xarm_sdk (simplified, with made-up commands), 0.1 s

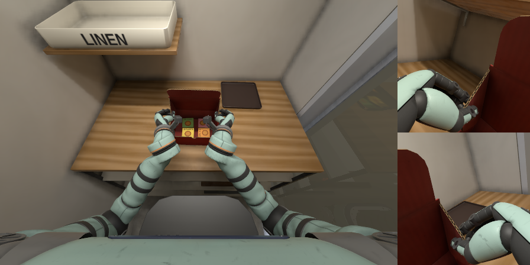R 469 -74 970, 79 40 -47, 46 -89 2, 0, tips 17 39 101, 18 54 106, 2 50 105. L 472 107 969, 78 -42 -46, -48 -88 -1, 0, tips 18 -38 102, 19 -52 106, 4 -49 105. Base. Head 0 52. Camera 111 0 1390, 54 0 -84, 0 -100 0
right.set_servo_cartesian([469.1, -73.9, 970.3, 177.6, -62.2, 29.6])
right.set_gripper_position(4)
right.move_thumb(17.4, 39.2, 101.3)
right.move_index(18.2, 53.9, 106.1)
right.move_middle(2.2, 50.5, 105.2)
left.set_servo_cartesian([471.9, 107.0, 969.1, -178.2, -62.3, -30.1])
left.set_gripper_position(5)
left.move_thumb(18.5, -37.7, 101.6)
left.move_index(18.8, -52.3, 106.3)
left.move_middle(4.4, -49.2, 104.9)
base.move(0.0, 0.0, 0.0)
head.move(0.0, 52.0)

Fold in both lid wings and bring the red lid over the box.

right.set_servo_cartesian([458.5, -69.7, 949.9, 179.1, -62.0, 28.8])
right.set_gripper_position(0)
right.move_thumb(18.0, 62.6, 86.6)
right.move_index(16.6, 27.6, 94.5)
right.move_middle(3.6, 39.1, 100.0)
left.set_servo_cartesian([461.3, 102.8, 949.7, -179.7, -62.1, -29.7])
left.set_gripper_position(0)
left.move_thumb(18.3, -60.9, 87.9)
left.move_index(15.8, -26.6, 94.3)
left.move_middle(3.6, -38.9, 99.5)
base.move(0.1, 0.0, 0.0)
